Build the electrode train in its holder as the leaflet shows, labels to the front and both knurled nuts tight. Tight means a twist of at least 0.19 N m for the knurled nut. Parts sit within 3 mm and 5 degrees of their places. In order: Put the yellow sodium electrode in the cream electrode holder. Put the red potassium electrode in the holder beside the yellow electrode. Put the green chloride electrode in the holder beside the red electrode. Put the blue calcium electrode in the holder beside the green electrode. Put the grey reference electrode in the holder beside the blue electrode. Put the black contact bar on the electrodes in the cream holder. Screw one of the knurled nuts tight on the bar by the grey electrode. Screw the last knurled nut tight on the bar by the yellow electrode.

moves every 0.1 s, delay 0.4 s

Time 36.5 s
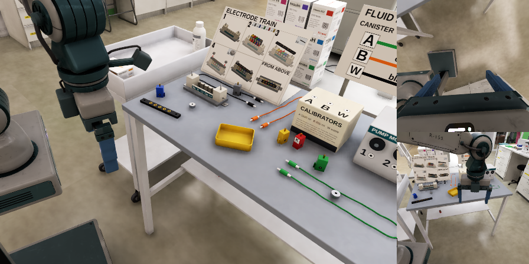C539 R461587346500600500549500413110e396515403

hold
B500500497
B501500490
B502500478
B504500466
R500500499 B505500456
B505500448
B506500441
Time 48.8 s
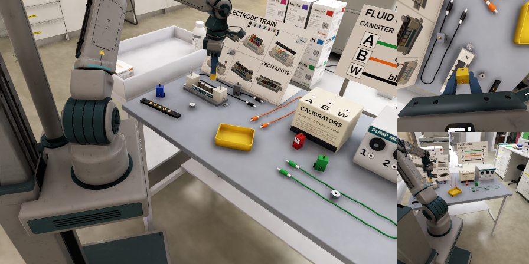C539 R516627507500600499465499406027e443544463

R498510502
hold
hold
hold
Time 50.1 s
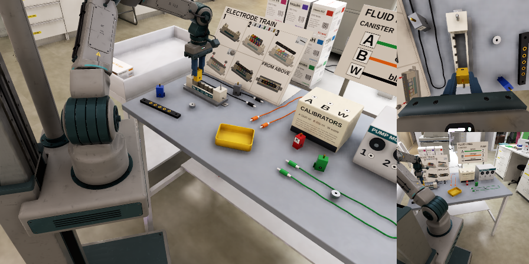C539 R505641518500600499431500427027e438552470

R500509499e499506504
hold
hold
hold
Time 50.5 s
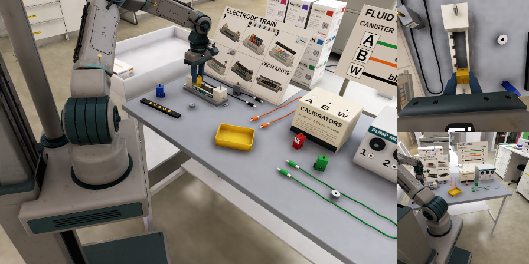C539 R505647517500600499431500427027e438555472

R500501500500501500514
R500501500500501500513
hold
hold
R500494499
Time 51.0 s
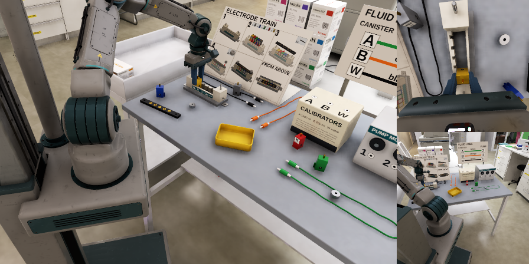C539 R505648518500600500431500428029e438556472

R501486499500499500500
R506476494500496500500
R514468485500492500500
R525470472500486501500
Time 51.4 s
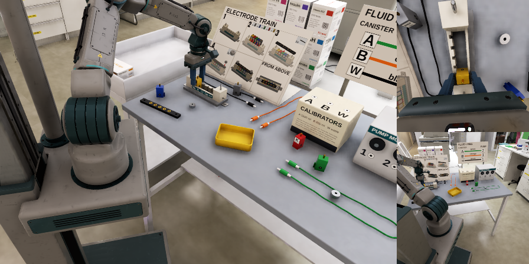C539 R505647517500600500431500428040e438555472

R536481460500479501500e523482484
R542492454500475500492
R544498452500474500500
R544499451500474500500
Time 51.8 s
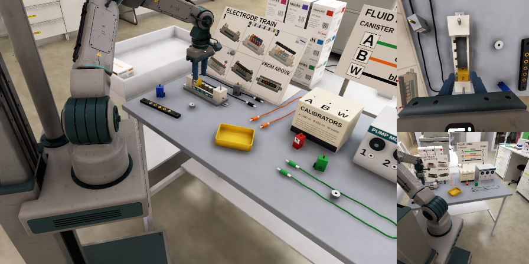C539 R509637513500600500437500422040e442548467

R545500451500474500500
R544500451499474500500e535496484
R544500452500474499500e535499484
R544500452500474499500
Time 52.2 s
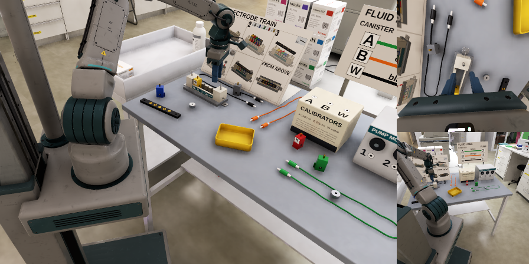C539 R528634494500600500469500405032e456542460

R544500451500474500500
R544500451500474500500
R544500452500474500500
R544500452500474499500e537509478
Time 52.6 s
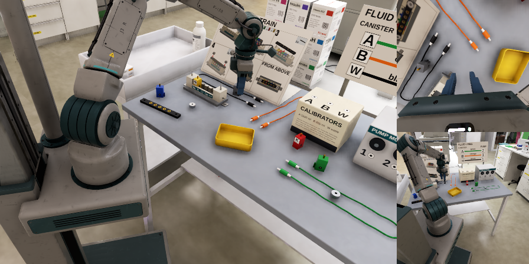C539 R548634474500600500508500400032e472541453

R544500452500474499500e537512478
R542502454500475500500
R540505456500476500500
R531510465500481499500
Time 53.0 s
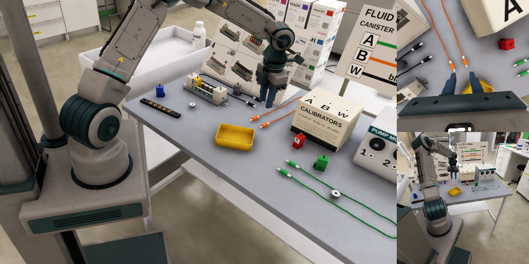C539 R568634453500600500545500411032e489543443

R519513480500489499500
R508512492
R502506498500499499500
R500501500
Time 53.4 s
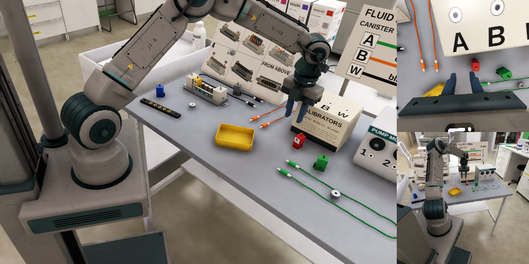C539 R586635434499600500574501433032e504549433

hold
hold
hold
R499506500
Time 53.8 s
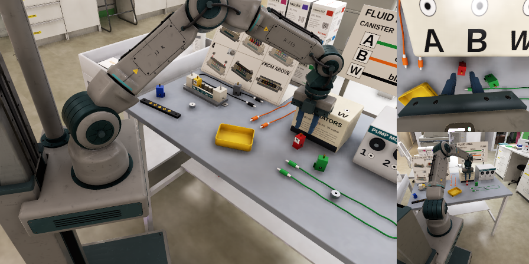C539 R590639431500600500578500438032e507551431

R499513501499499500500
R499517502
R499515502
R499509500
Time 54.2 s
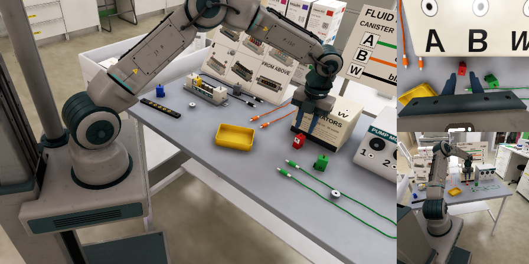C539 R590639431501600500578500438032e507552432

hold
hold
R500500500500500500468
hold
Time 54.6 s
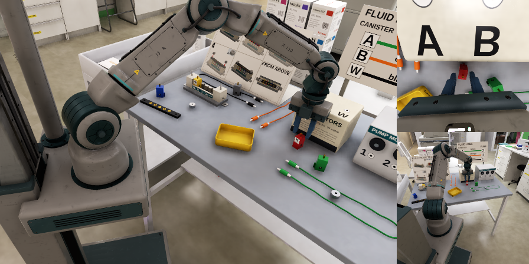C539 R589646432500600499579499438032e508554433

hold
hold
hold
hold
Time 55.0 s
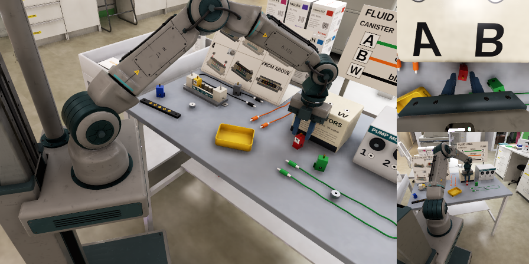C539 R589646432500600499579499438006e508554433

R500491500
R500481500
R500471500e493491499
R500466501e492490499
R499464502e492489498
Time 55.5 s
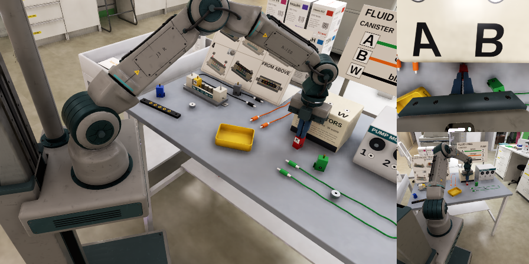C539 R589643432500600499579499438004e508553432

R497464503e491488497
R490467510e487486500
R482472519500499501500e481484505
R471484532500498501500e473482512
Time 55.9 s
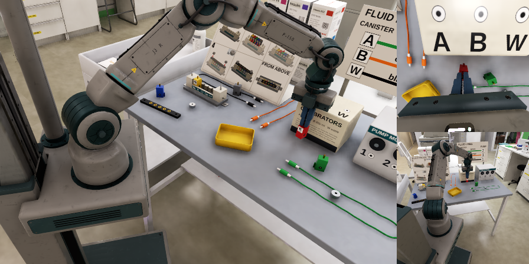C539 R589631432501600499579499438004e504549432

R462494542500497500500e467481516
R457500547500497500500e464483517
R456501547500497500500
R456501547
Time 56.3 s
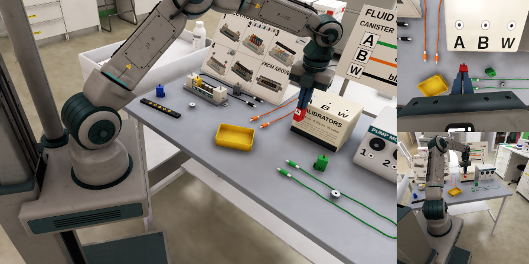C539 R579620442500600500580500440004e496542433

R456501547500498501500
R456502548500497501500
R457502548500497500500e472495513
R456502547500497500500e472497513
